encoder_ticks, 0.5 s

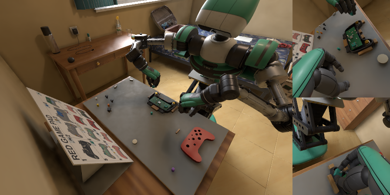R joints 95 67 -73 111 125 -91 -78, 417 -200 86, 0 0 -100, -56 83 0, 3, tips 15 35 124, 15 62 126, 6 44 65, -9 40 58, -21 40 52. L joints 77 40 -44 107 89 -86 -23, 503 73 115, 0 0 -100, -17 98 0, 12, tips 15 -28 125, 15 -67 126, 6 -43 74, -10 -40 66, -21 -39 59. Torso joints 132. Base. Camera 913 213 564, -54 -52 -67, -68 73 -2
3128,2809,1222,3307,3467,1015,1160,3,15,35,124,15,62,126,6,44,65,-9,40,58,-21,40,52,2920,2508,1542,3268,3066,1074,1788,12,15,-28,125,15,-67,126,6,-43,74,-10,-40,66,-21,-39,59,132,0,0,2048

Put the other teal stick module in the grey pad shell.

3121,2775,1199,3370,3323,1267,1550,0,16,46,121,17,50,122,6,44,63,-10,42,56,-21,41,51,2921,2508,1542,3269,3066,1073,1788,13,15,-28,125,16,-67,125,6,-43,74,-10,-40,66,-22,-40,59,132,0,0,2048
